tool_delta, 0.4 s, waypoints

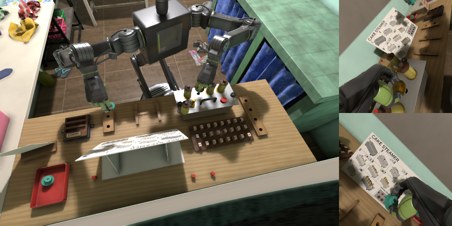R -263 590 353, 0 100 -7, 34 -7 -94, 23, tips 15 25 124, 24 63 125, 6 63 125, -10 43 56, -22 42 51. L 167 671 517, 0 100 1, 46 -1 89, 23, tips 15 -28 124, 24 -66 125, 7 -67 125, -10 -43 56, -22 -42 51. Base. Camera 1645, 1 88 47, 100 -1 0

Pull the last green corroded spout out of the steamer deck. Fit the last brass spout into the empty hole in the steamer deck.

R405522510490497516486t501521494i498489496m500489496r500500500l501499501 L501501524500500500485t501481494i499509497m500510496r500500500l500500500 B500500500
